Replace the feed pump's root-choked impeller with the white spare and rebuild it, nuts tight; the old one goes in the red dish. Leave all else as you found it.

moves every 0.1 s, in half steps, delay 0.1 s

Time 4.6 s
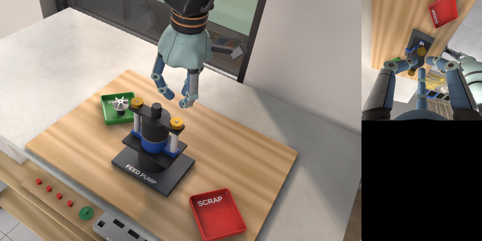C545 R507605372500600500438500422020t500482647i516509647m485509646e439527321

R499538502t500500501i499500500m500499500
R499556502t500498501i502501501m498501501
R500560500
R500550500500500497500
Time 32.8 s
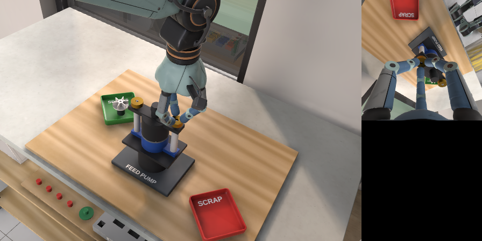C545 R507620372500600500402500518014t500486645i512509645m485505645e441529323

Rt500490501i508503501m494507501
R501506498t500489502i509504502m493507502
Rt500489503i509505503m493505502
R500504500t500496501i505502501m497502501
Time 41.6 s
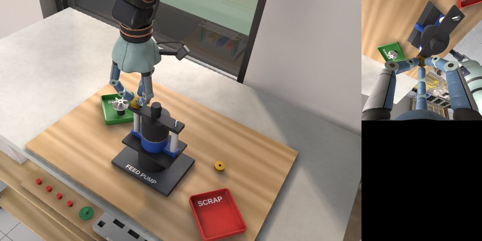C545 R485621386500600500454500411014t500485645i514508645m487507645e432526324

R500510500500450500500t500506497i492496496m508495496
R502508501500406500500t500496502i503502503m497502503
R501506498498386499500m494504504
R501506498498380499500t500493503m492506505
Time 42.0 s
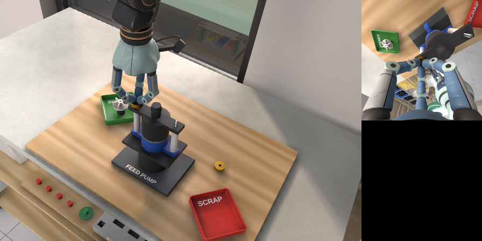C545 R485621386500600500511500401007t500486645i509506644m490503644e432526324

R500506500498380499500i507503504m492508505
R501508498498382499500t500496501i508503504m492509505
R501508498500382500500t500500501i509503504m491510505
R501508498499380502500t500502500i510503505m491512506
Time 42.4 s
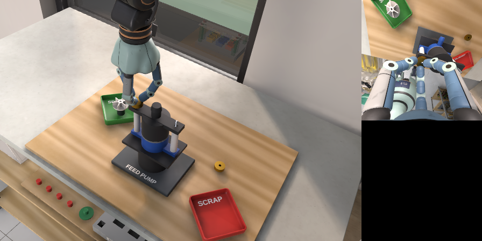C545 R485621386500600501590500456012t500481648i509507644m489503644e432526324

R503508500498380499500i511503505m490513506
R503508500498380499500i512504505m489513506
R503508500498380499500i513504505m489514506
R504510501498380499500i513504505m488514506
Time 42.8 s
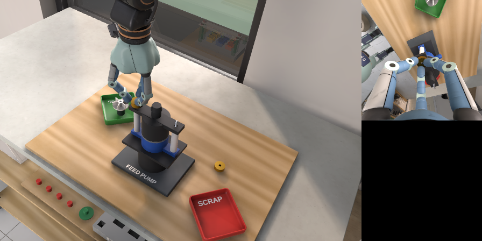C545 R485621385501600500591499542014t500483647i512507645m488506645e432526324

R504510501500380500500i513505505m488514506
R503510502499380502500i512506504
R503512502498380499500i511507504m488512505
R502512501498382499500i500502500m488511505
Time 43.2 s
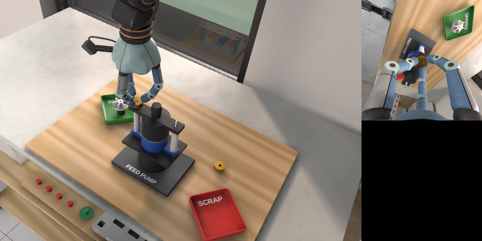C545 R485621385501600500524499597023t500483647i524512650m487509646e432526324

R502510501497378500500i493498498
R502510501499380502500i492497497m487511505
R500510503499380502500i494497498m487510506
R500510503498380499500
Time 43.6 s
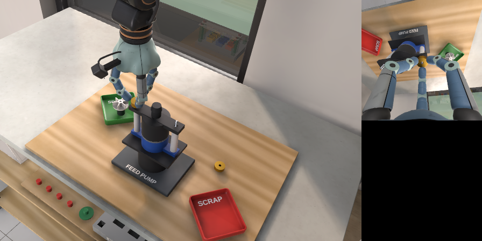C545 R485621385500600500438500579018t500483647i516509647m487509646e432526324

R500510503498380499500m486510506
R500510503497380500500i499500500
R500512503497380500500m486510506
R500504503500380500500t500500499m503496498
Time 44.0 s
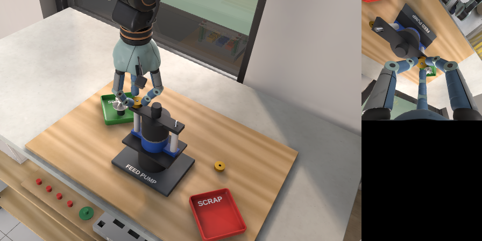C545 R485621385500600500401500512028t500483647i515509647m474518652e433526324

R499504502500382500500m510491496
R499504502500390500500t500501499m511491495
R499504502500430500500
Ri500498500
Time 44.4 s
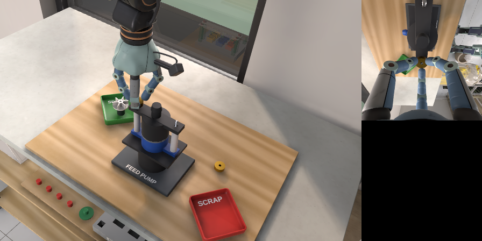C545 R485621386500600500419500442021t500482647i514509647m483510648e433526324

R502504501500496500500m503498499
Rt500502500m503498499
Rt500500499i502500500m502499499
R499494502t500499500i503500500
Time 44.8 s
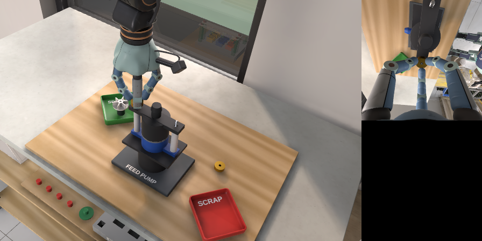C545 R485621386500600500420500440021t500482646i515509646m483510647e433526324

R499486502500508500500m502498498
R500488500500550500500m501499499
R501494498500594500500m499500500
R500498500502614501500i499500500
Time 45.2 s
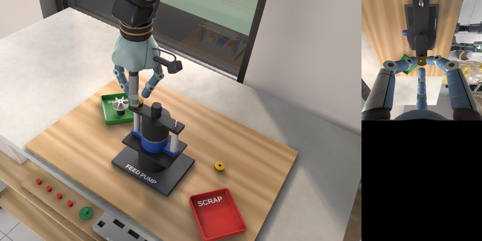C545 R485619386500600500401500484021t500481646i517509647m485509646e432526324

R500500500502618501500
R500500500500618500500
R500500500500620500500
R500500500502618501500
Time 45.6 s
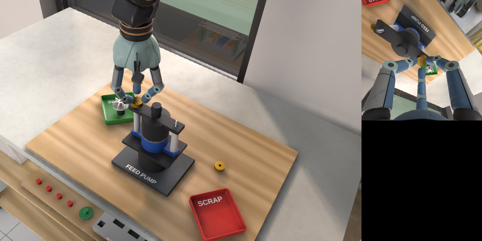C545 R485619386500600500419500559021t500481646i516509647m484509646e432526324

R500500500502618501500
R500500500499620502500
R500500500499620502500
R502500501502618501500
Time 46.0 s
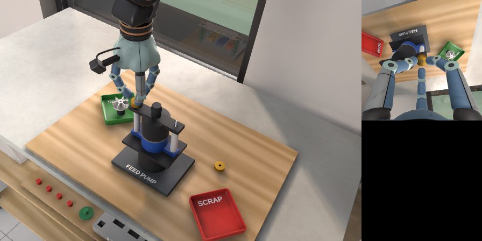C545 R485619386500600500496500600021t500481646i516509647m484509646e432526324

R500500500502618501500
R500500500502618501500
R500500500500618500500
R500500500500620500500
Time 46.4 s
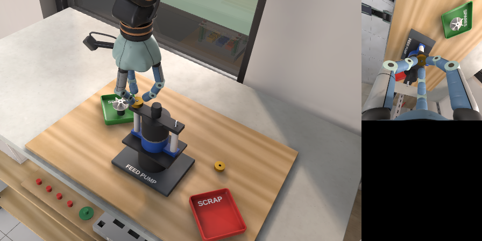C545 R485619386500600500576500565021t500481646i516509647m484509646e432526324

R500500500502618501500
R500500500502618501500
R500500500502618501500
R500500500500618500500
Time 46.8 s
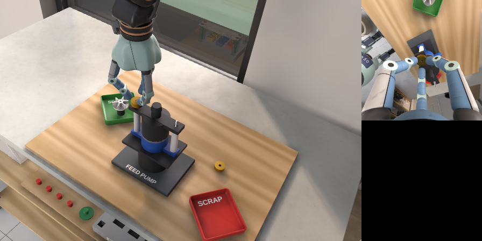C545 R485619386500600500598500481021t500481646i516509647m484509646e432526324

R500500500500618500500
R500500500502620501500
R500500500502618501500
R500500500500616500500
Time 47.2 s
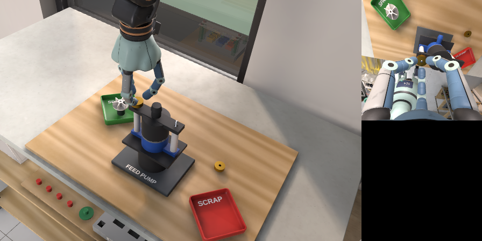C545 R485619386500600500537500407021t500481646i516509647m484509646e432526324

R500500500500618500500
R500500500502620501500
R500500500502610501500
R500500500500570500500
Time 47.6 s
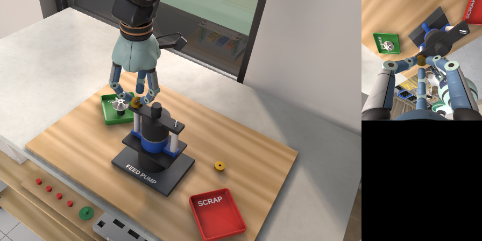C545 R485619386500600500457500410021t500481646i516509647m484509646e432526324

hold
hold
hold
R500512500t500502499i497499499m502499499
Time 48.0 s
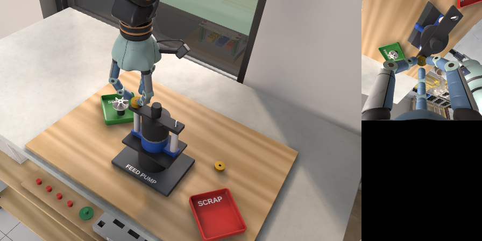C545 R485619386500600500453500412021t500481646i516509647m484509646e432526324

R500520500500492500500t500505498i493496497m507496497
R500514500500450500500t500502499i498499499m502499499
R500506500500406500500t500503499i495497498m505497498
R500506500500386500500t500504499i493496497m507497498
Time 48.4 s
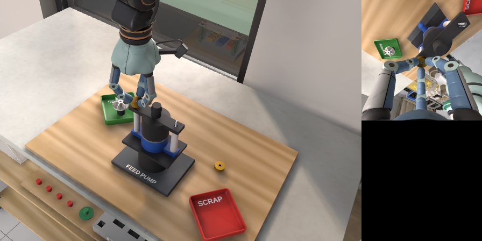C545 R485621386500600500498500400017t500484645i514509646m485507645e432526324

R500506500498380499500t500505498i492495496m508497497
R500506500498380499500t500505498i491494496m509497496
R502506501498380499500t500505498i491494496m510497496
R502506501500380500500
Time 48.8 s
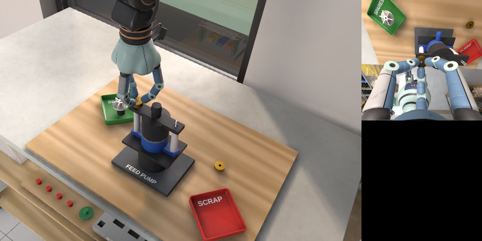C545 R485621385501600500577500436014t500486645i513508646m486506645e432526324

R500506500500380500500
R500508500498378499500i491494495
R500508500498380499500
R500508500497382500500
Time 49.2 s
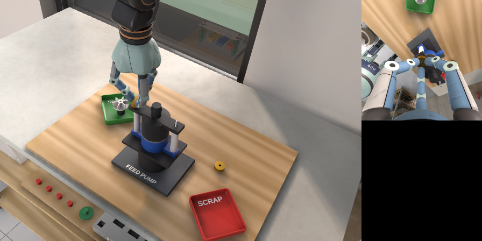C545 R485621386501600501599499510014t500486645i513508646m486506645e432526324

R500508500497382500500
R500508500498378499500
R500508500500380500500
R500508500498380499500
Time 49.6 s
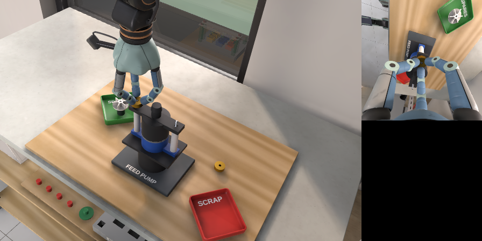C545 R485621386500600501545499589014t500486645i513508646m486506646e432526324

R500508500498380499500
R500508500498380499500
R501508498497380500500
R501508498498380499500
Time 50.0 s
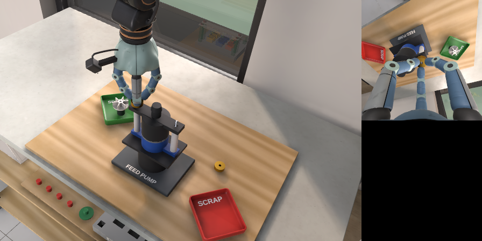C545 R485621386500600500469500595014t500486645i513508646m486506646e432526324

R501508498498378499500
R501508498498380499500
R501508498498380499500
R501508498498380499500
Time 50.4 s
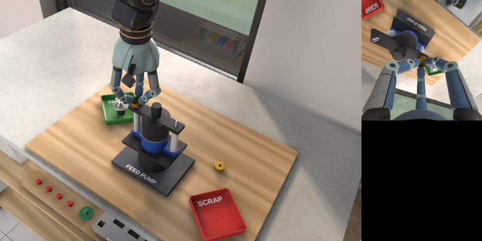C545 R485621386500600500406500534014t500486645i513509645m486506646e432526324

R501508498498380499500
R503508500498380499500
R503508500498390499500
R502508501500430500500
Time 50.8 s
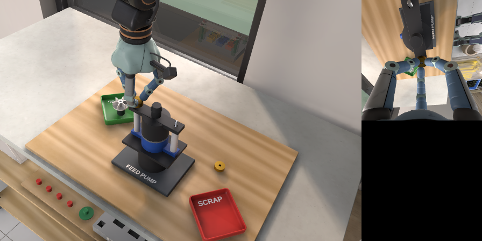C545 R485621386500600500413500450014t500486645i513508645m486506646e432526324

R502508501500474500500
hold
hold
R502498501t500503498i493495496m508497496
R502488501500506500500t500500499i497497499m504500499
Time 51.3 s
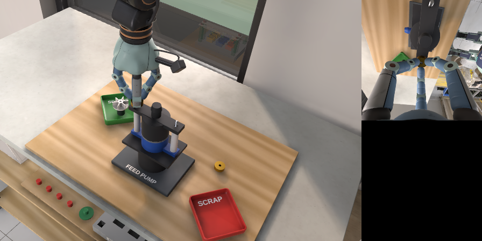C545 R485621386500600500419500441014t500486645i513508646m486506646e432526324

R501488498500548500500t500496501i501500500m499502500
R501492498500594500500t500494502i503502501m496503501
R500498500500614500500t500495502i505503502m495503502
R499500502500618500500
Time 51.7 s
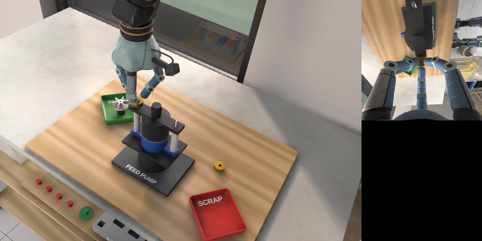C545 R485619385500600500400500495019t500482646i515509646m484509646e432526324

R500500500502618501500
R500500500502618501500
R500500500500618500500
R500500500499620502500
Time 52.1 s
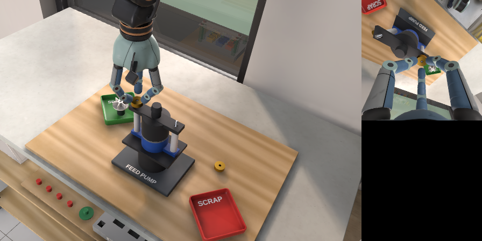C545 R485619385500600500426500567021t500481646i516509647m484509647e432526324

R500500500502618501500
R500500500502618501500
R500500500502618501500
R502500501500618500500
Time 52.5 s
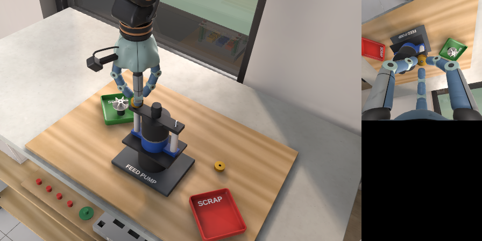C545 R485619385500600500507500600021t500481646i516509647m484509647e432526324

R500500500499620502500
R500500500502618501500
R500500500502620501500
R500500500502620501500
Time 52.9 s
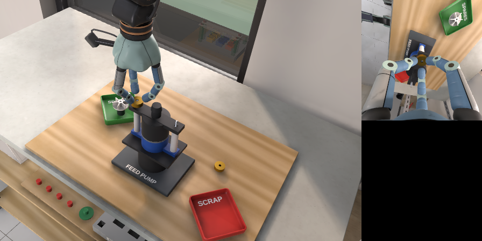C545 R485619386500600500588500547021t500481646i516509647m484509647e432526324

R500500500500618500500
R500500500500618500500
R500500500502620501500
R500500500502618501500
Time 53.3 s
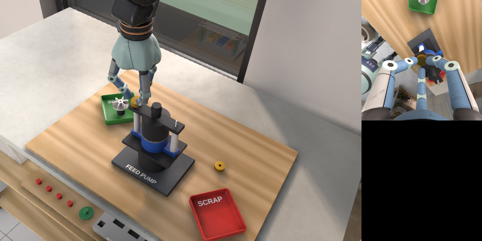C545 R485619386500600500596500470021t500481646i516509647m484509647e432526324

R500500500500616500500
R500500500500616500500
R500500500502618501500
R500500500502618501500
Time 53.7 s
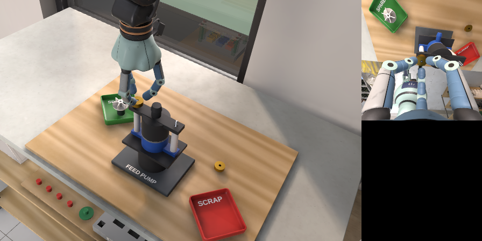C545 R485619386500600500526500404021t500481646i516509647m484509647e432526324

R500500500500618500500
R500500500500610500500
R500500500500568500500
R500500500500524500500
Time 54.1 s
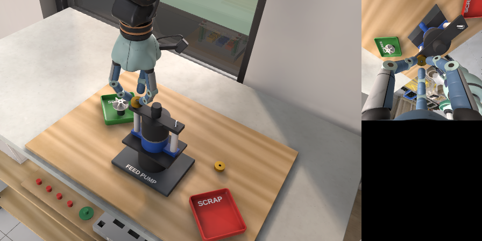C545 R485619386500600500457500410021t500481646i516509647m484509647e432526324

hold
hold
R500510500t500501500i497499499m503499499
R500520500500492500500t500505498i493496497m507496497
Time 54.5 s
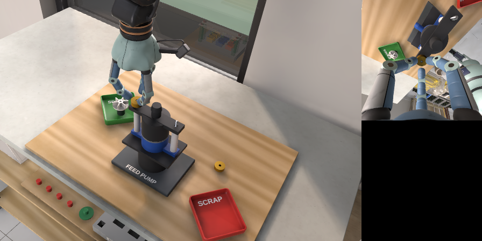C545 R485620386500600500453500412021t500481646i516509647m484509647e432526324

R500514500500450500500t500501500i498499499m502499499
R500506500500406500500t500503499i495497498m505497498
R502506501500386500500t500504499i493496497m507497497
R502506501498382499500t500505498i492495496m509497497
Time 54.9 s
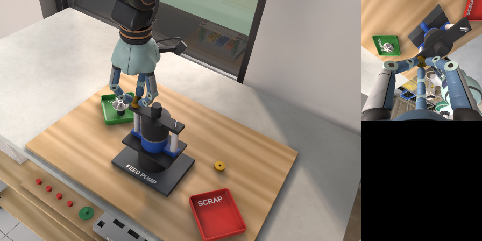C545 R485621385500600500498500400017t500484645i514509646m485507645e432526324

R500506500498380499500t500505498i491494496m510496496
R500506500500380500500t500504498i491494496m510496496
R500508500500380500500
R499508502498380499500i491494495
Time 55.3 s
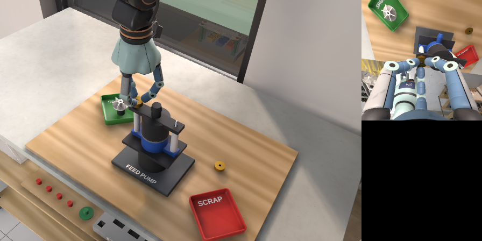C545 R485621385500600500577500437014t500486645i513508646m486506645e432526324

R499508502498382499500
R499508502499380502500
R500508500499380502500
R498508499498380499500
